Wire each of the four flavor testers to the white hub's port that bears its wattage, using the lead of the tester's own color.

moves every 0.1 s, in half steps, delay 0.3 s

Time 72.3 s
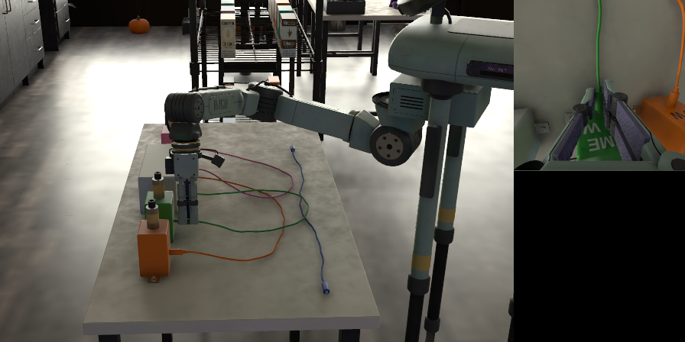C523 R461677611502598478507478403011e503639701

R486502501
R492502501
R496502500
R498502500
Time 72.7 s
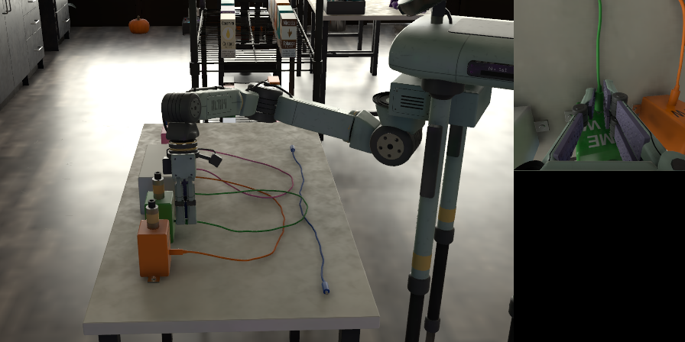C523 R460677611504598478507478403011e503639700

hold
hold
R496502500500500502510
hold
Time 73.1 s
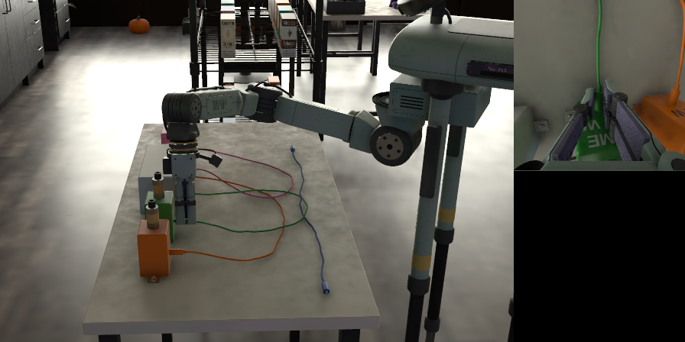C523 R460677611502598478507478403011e503639700

hold
hold
hold
hold
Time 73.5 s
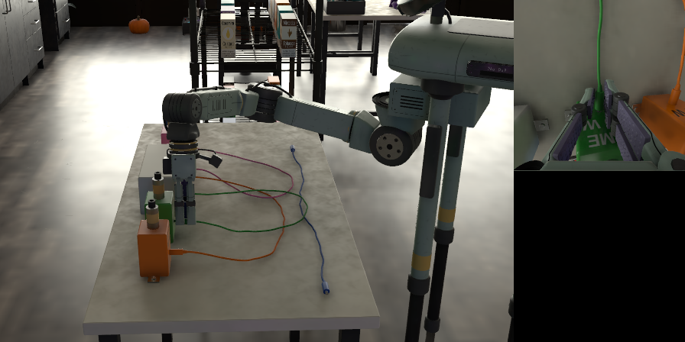C523 R460677611502598478507478403022e503639700

R502498500498502500500
R504496500498504502500e505490510
R502496500500504504478
R502498500
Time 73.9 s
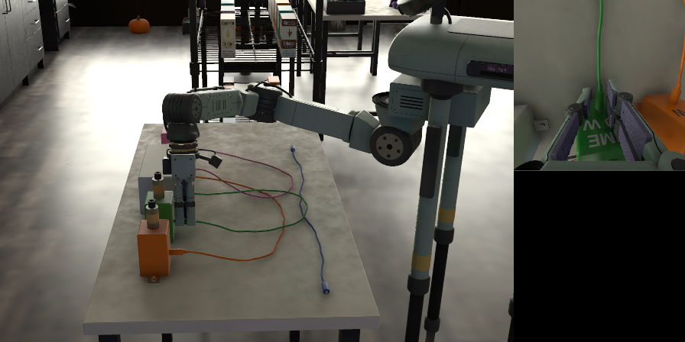C523 R460677611501597478507478403022e503639701

hold
hold
hold
hold
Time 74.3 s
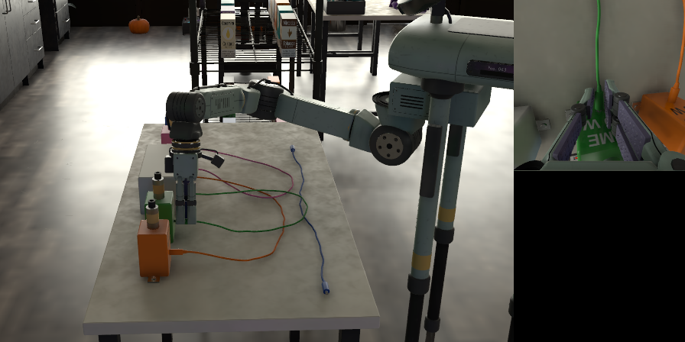C523 R461677611499598478506478403012e504637702

hold
hold
hold
hold
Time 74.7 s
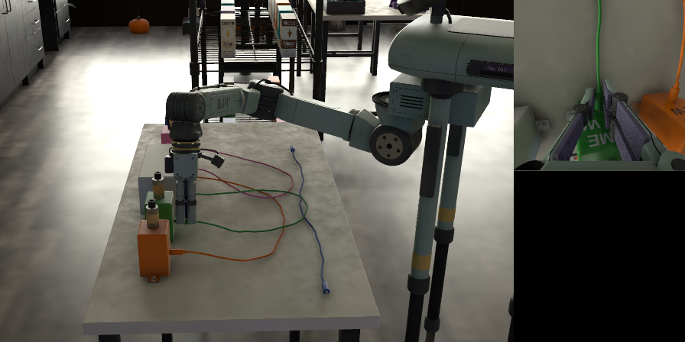C523 R461677611499598478506478403012e504637702

R494500501
R488502501500500502500
R482502500
R478502500498502504500
R478502500
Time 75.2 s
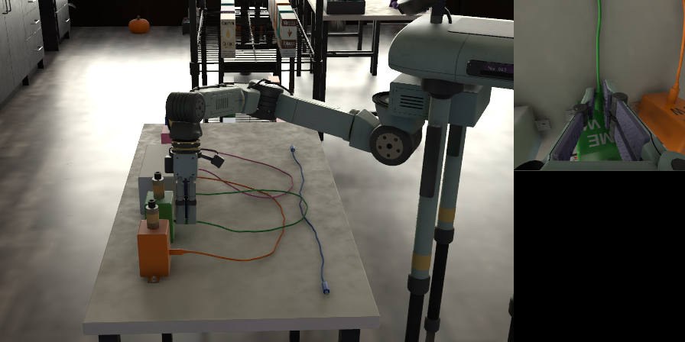C523 R461677611500598478506478403011e504638701

R486502501
R492502501500502504500
R500502502500502502500
hold
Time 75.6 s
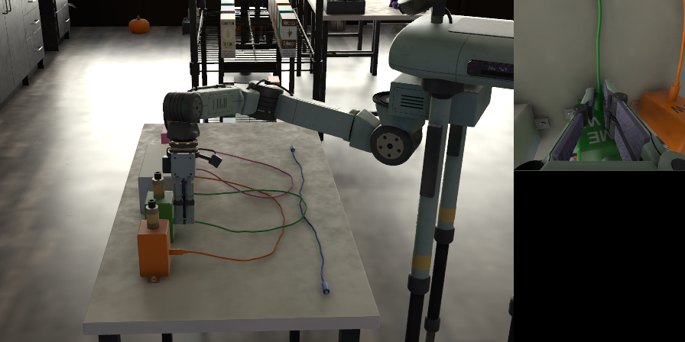C523 R459677611500597478506478403011e504638701

R500500502
hold
hold
R500500502500500502518
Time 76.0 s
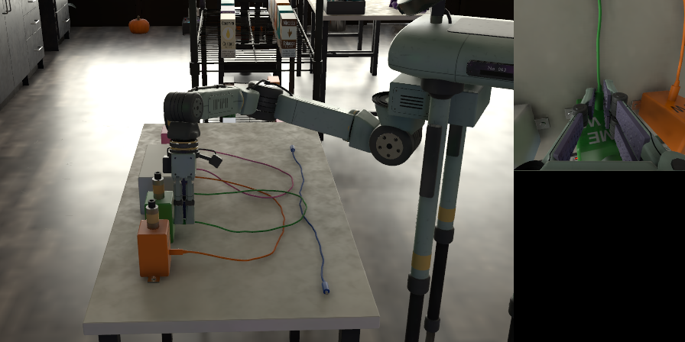C523 R460677611500597477506478403011e504638701

hold
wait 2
R500500498
hold
hold
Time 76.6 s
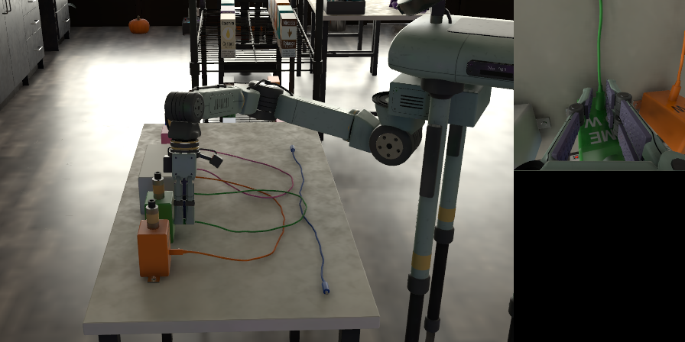C523 R460677611499597478506478403030e504638702

hold
R513482505
R527464509
R541450508502488500500
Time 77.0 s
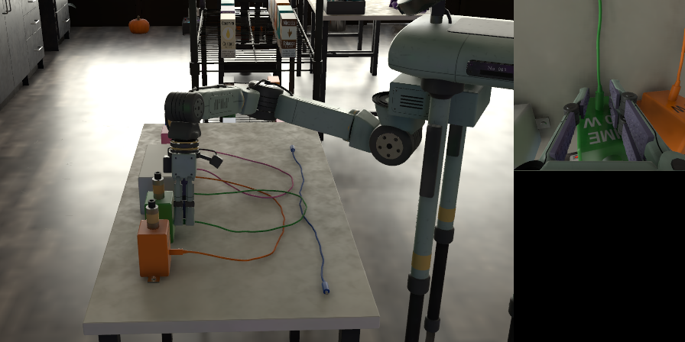C523 R460677611499597478506478403030e504638701

R550450501504476500500e506472499
R557466482506468499500e501476486
R559484466506466499500e493486475
R558498456504464500500e489496467
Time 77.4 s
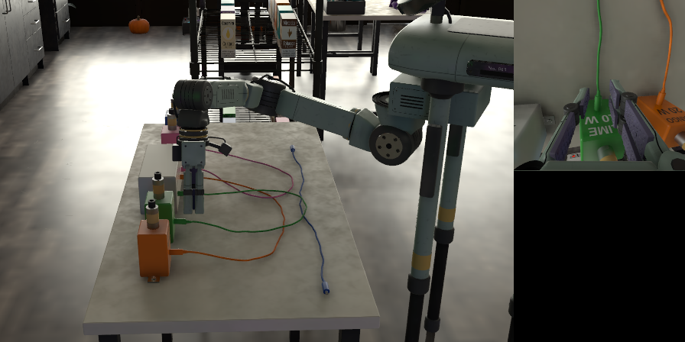C523 R468668612500598479514479403030e505633703

R558504452504464502500
R558506452504464502500
R558506452504464502500
R556506452504464502500
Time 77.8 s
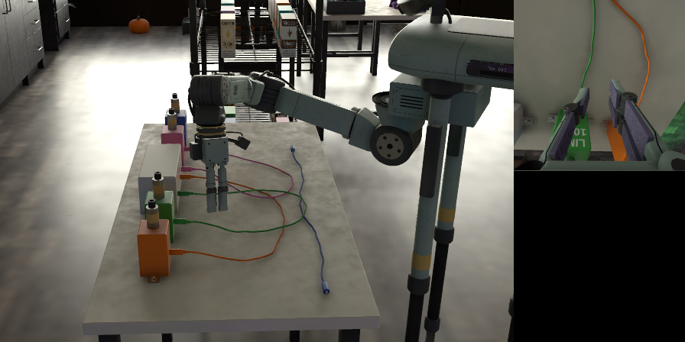C523 R482666602505599484542483411030e504632697

R558504452504464504500e491492451
R558504452504464504500e493490450
R558506452504464504500e493494448
R558506452504464502500e495496446
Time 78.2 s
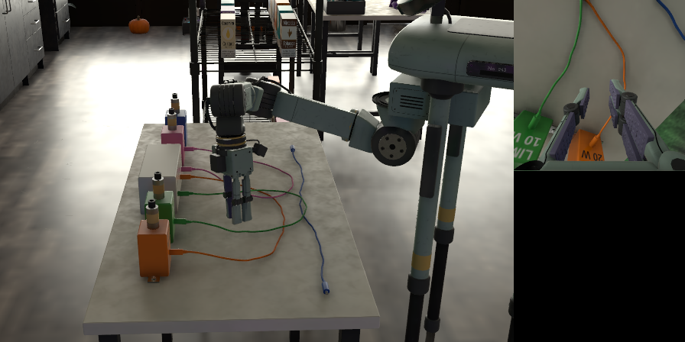C523 R492667594506599488562487423030e501631687

R556506454502466502500
R558504452502464504500
R556504452502464504500
R556504452502464504500
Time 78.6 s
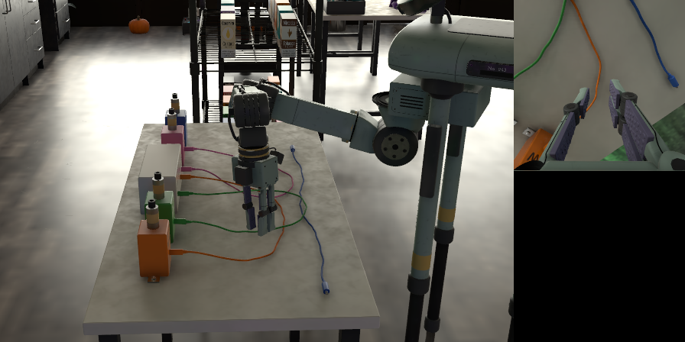C523 R506668582507600493583491444030e500630675

R558506452500464504500e504494441
R556506452501466506500
R557506450501464506500
R556504452500464504500
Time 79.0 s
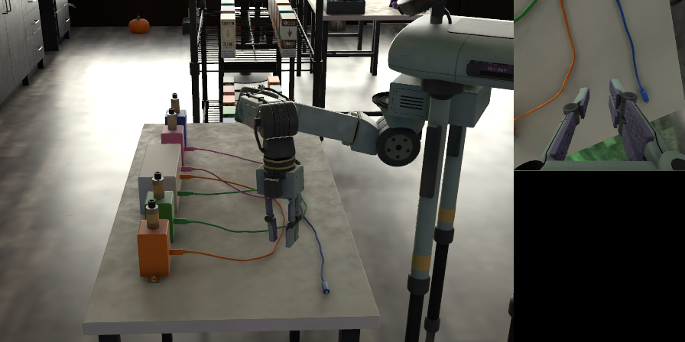C523 R518669572505600496595495468030e500630662

R554504455500466504500
R546504461500472504500e513496452
R533504471498478502500e511494469
R522502482498484502500e508498477
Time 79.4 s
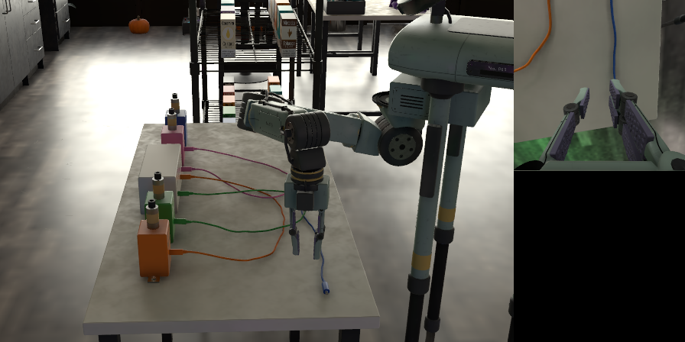C523 R530671561502600498600498494030e502630648

R515502488500490502500e505500485
R507500493500496500500
hold
hold
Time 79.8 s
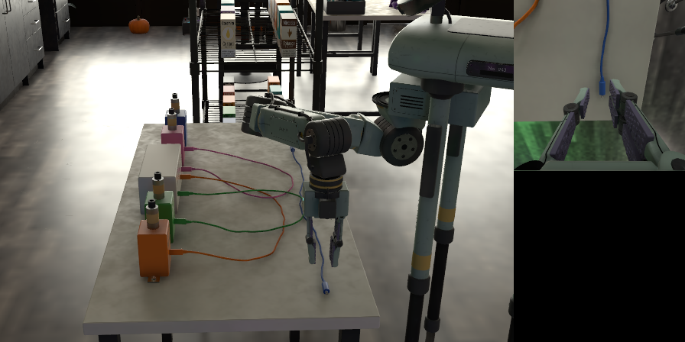C523 R534671558500600498600500504030e504629642

hold
R502514500500500500494
R502530500
R502546500
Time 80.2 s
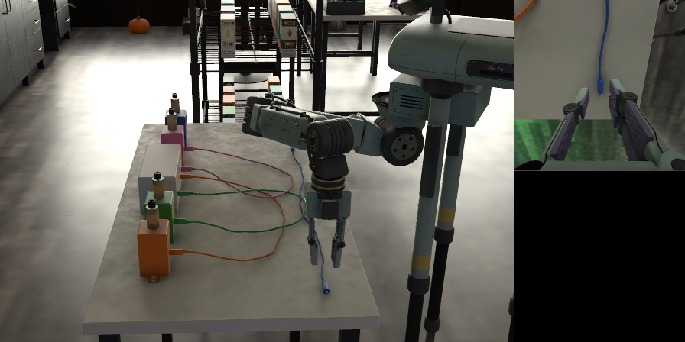C523 R535671558500600498600500504030e504629642

R502554502
R502548502
R502530500
R500520500
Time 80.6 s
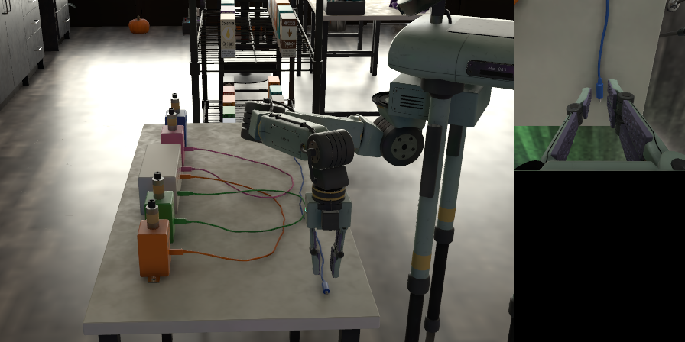C523 R535680558500600498600500504024e503634642

R500512500
R500506500
hold
hold
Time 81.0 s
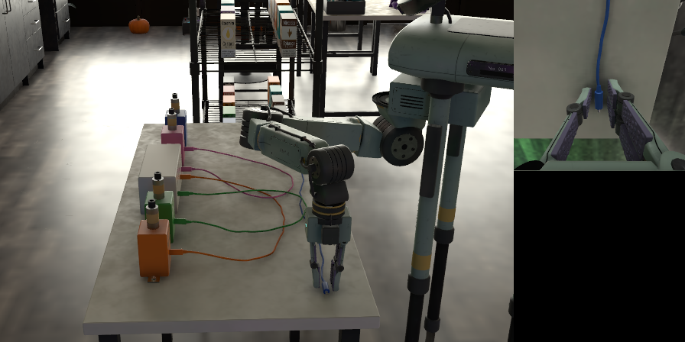C523 R535685558500600498600500504024e503636642

R500500500500500500476
hold
hold
hold
hold
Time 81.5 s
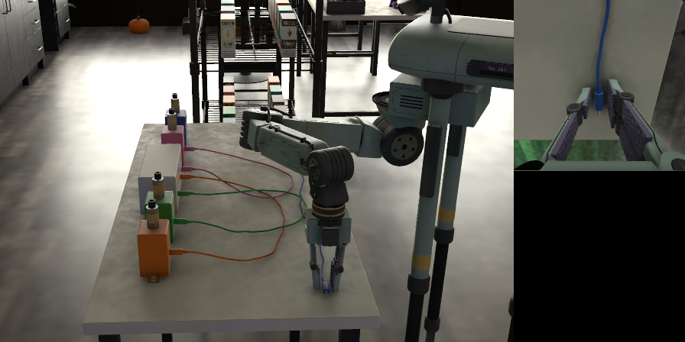C523 R535685558500600498600500504020e503637642

hold
hold
hold
hold
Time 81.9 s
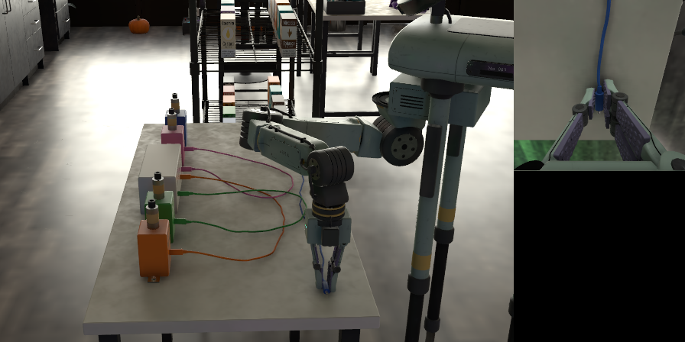C523 R535685558500600498600500504011e503637642

hold
R500476500500504500500e504478502
R498450502500510500500
R493424509500522502500
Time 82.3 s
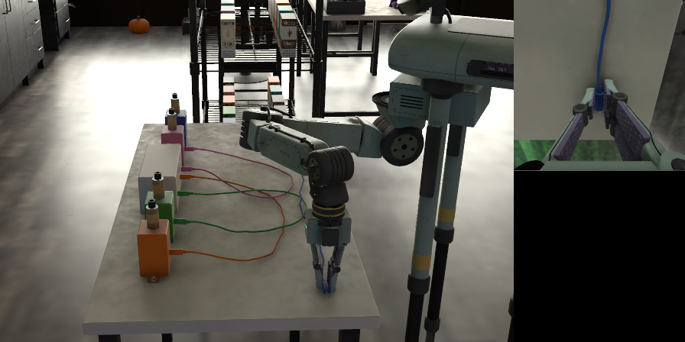C523 R535685558500600498600500504011e503637642

R484416524500532500500
R467436551500536500500e495464555
R451464577500538500500e486478584
R441486590500538500500e484492600
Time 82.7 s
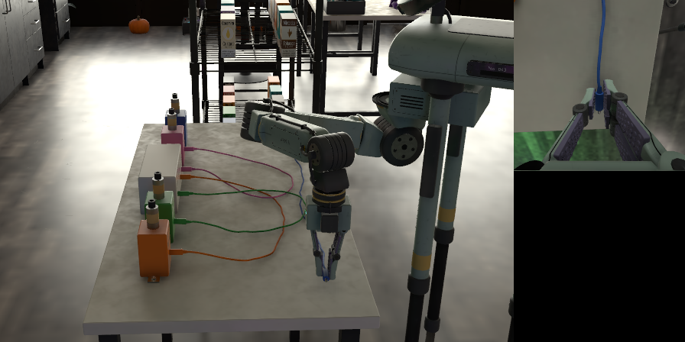C523 R534673559500600498600500493011e504628645

R439498592502536498500e488500602
R441502592502536498500e494502601
R443502590502536500500
R441500592502536500500
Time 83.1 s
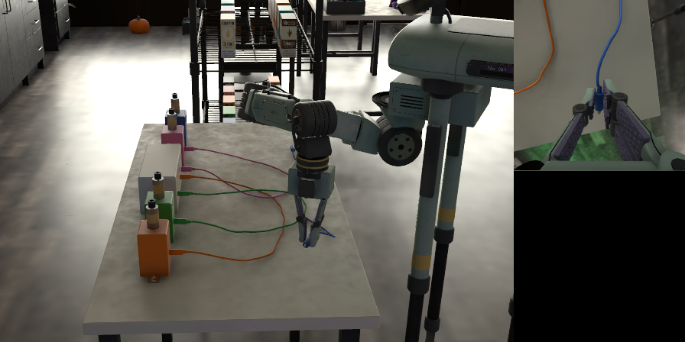C523 R524666575499600497594500465011e501626665

R441500592502536500500
R441502592502538500500e517504595
R441502590502538500500e523502590
R441500590502536500500e529498588
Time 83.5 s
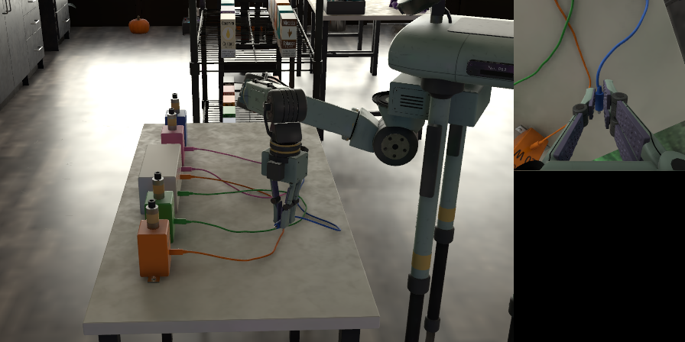C523 R510666598499600498579499439011e502627686

R441500592500536500500e543476588
R441500592500536502500e546474582
R439498594502538502500e541492572
R441500590502536500500e536502561
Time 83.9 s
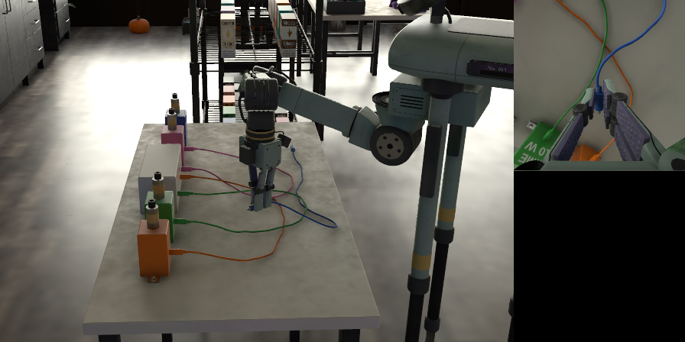C523 R497667617499600498560499420011e509626706

R439502592500536500500e536504555
R441500592500536500500e535506553
R441504590500538500500e533506545
R440520586502538500500e528510537
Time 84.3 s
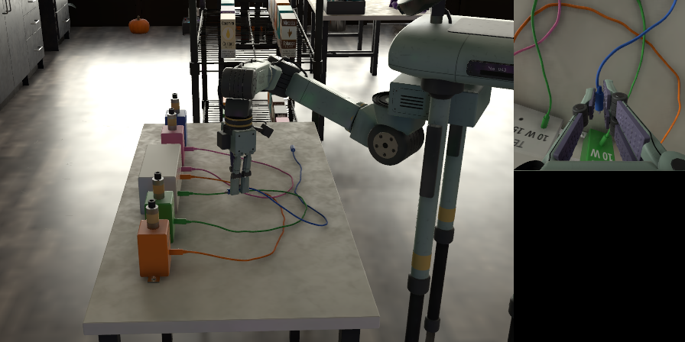C523 R486666635498600499539500408011e517625720

R443536578502534500500e521518532
R455544553502520502500
R467544529
R475528512
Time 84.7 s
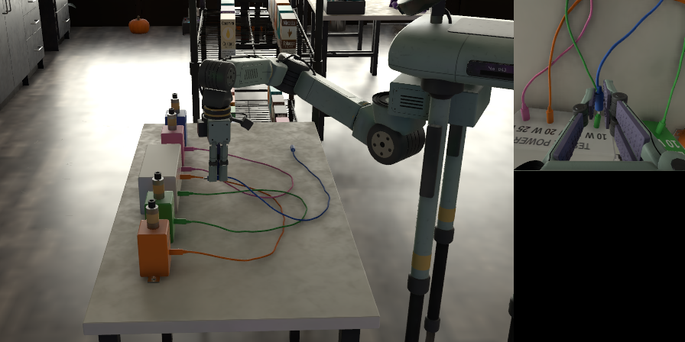C523 R472671656499600499509499400011e523628729

R480512504
R490502499
hold
hold
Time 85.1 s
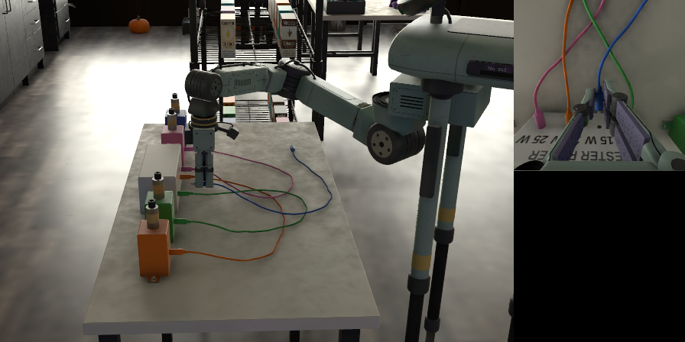C523 R466677660498600500506500400011e523632729

hold
R484498498498500500500
R469498495
R472500497
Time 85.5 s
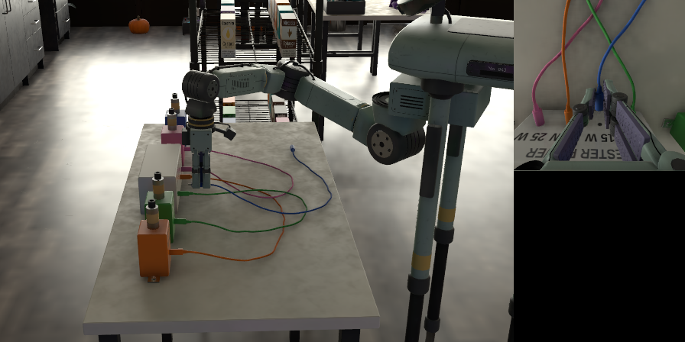C523 R465677660498600500506500400011e522632729

R480500498
R484500500
R484500500500498502500
R482500500
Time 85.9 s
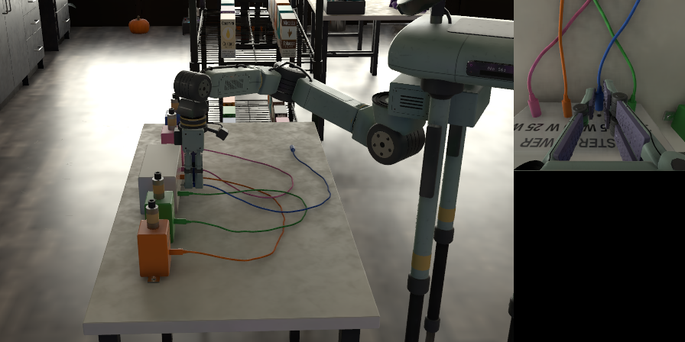C523 R460677659498600499506499400011e520633726

R478500498500500504500e497494494
R480500500
R488500499
R496500500
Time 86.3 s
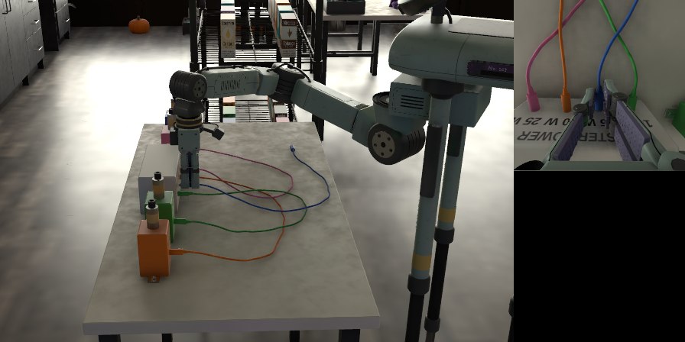C523 R458677659498600500507500400011e518632725

R502498500498502502500
R504498502
R504498500500500500500
hold
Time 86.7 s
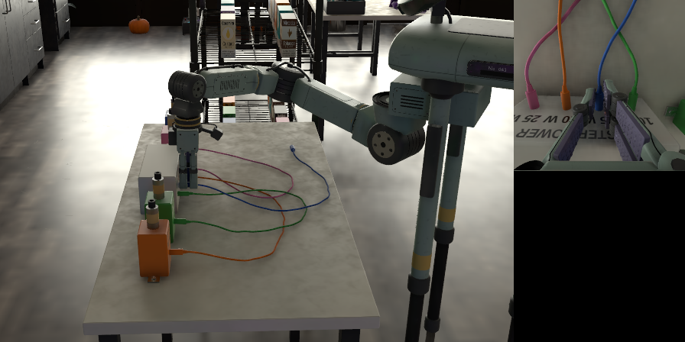C523 R457677659498600499506499400011e519632725

hold
R502498500500500500519
hold
hold
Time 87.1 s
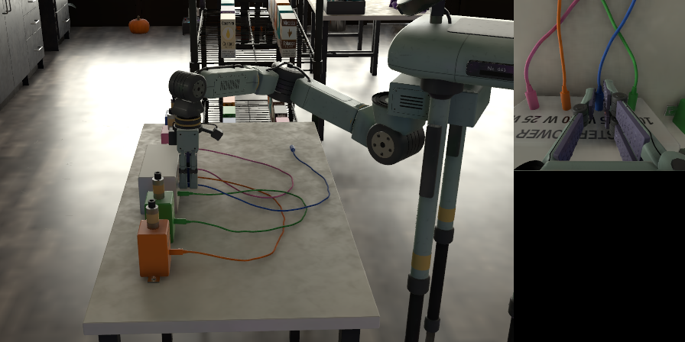C523 R457677659498600499506499400011e519632725

hold
hold
hold
hold
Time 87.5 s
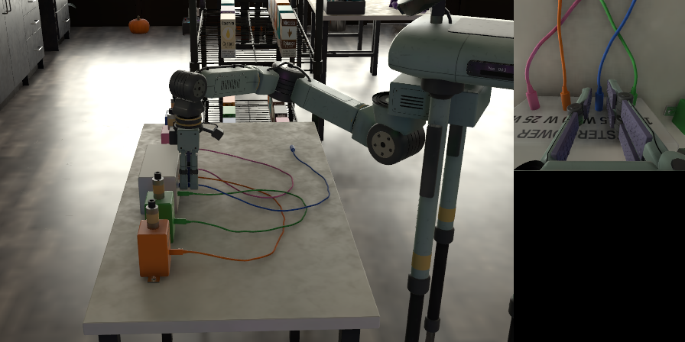C523 R458677659498600499506499400030e519632725

hold
R514482501
R528462503500498500500
R544446514500488500500
R553446527500476500500e535478531
R557466547500468498500e551482545
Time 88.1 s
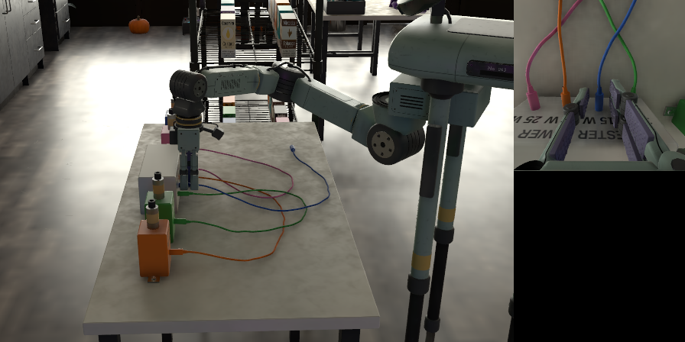C523 R460674659498600499507500400030e520630726

R556488563500462498500e566480554
R553502571500462498500e570494557
R551506573500462500500e570506555
R549508574500462500500e577498551
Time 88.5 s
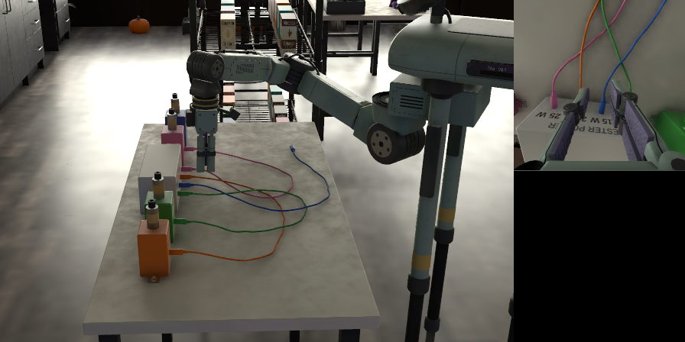C523 R472665668497600499528499404030e531626735

R549506574502462498500e577498545
R551506571502464498500e572510541
R551506573500464498500e584500538
R549506574500464498500e584500532
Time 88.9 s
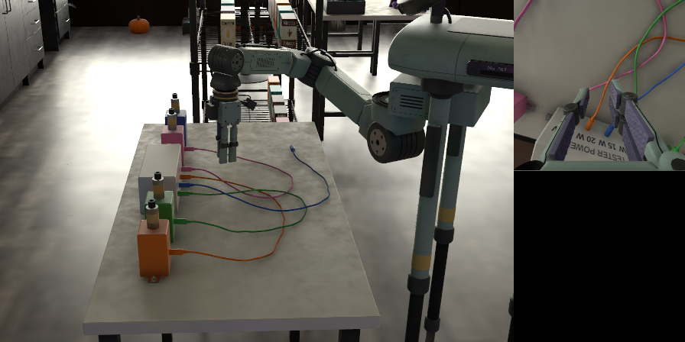C523 R482666682497600498551500414030e547626746

R549506572502464500500e583502526
R549506572500464500500e585502522
R551506573500462498500e584508520
R551506571500462498500e584500512
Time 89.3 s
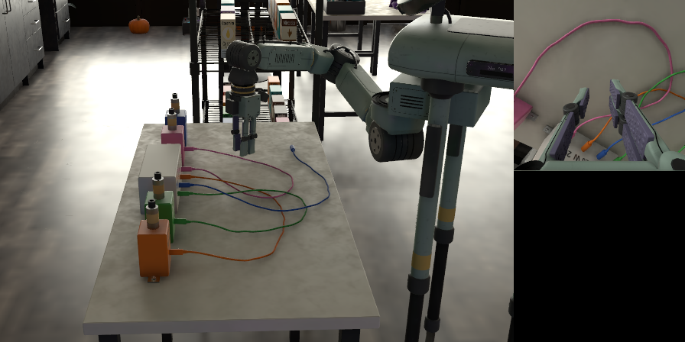C523 R493668697498600498572500431030e565628754

R549508574502462500500e583504508
R549506574502464500500e583502504
R549506572502464500500e582502500
R549506570500464498500e578496494
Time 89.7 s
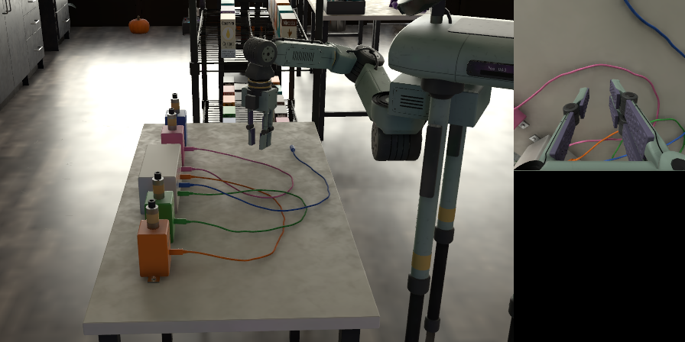C523 R505669715499600497590500456030e584629757

R551506573500462498500e577496490
R549504572502464500500e567502489
R549506570502464500500e567496485
R542506560500470500500e553494485
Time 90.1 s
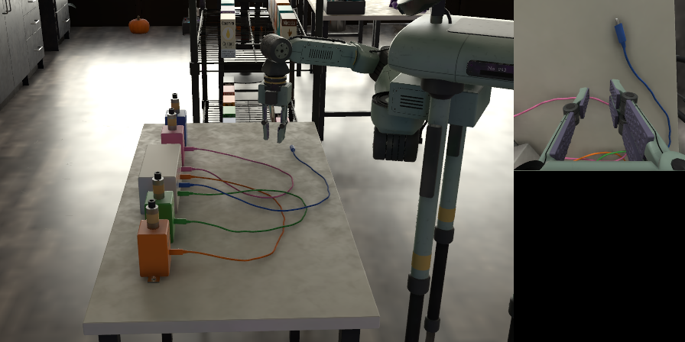C523 R515670728499600497598500479030e601629756

R531502545500478500500
R519502528502484500500
R512502517502490500500
R507502507
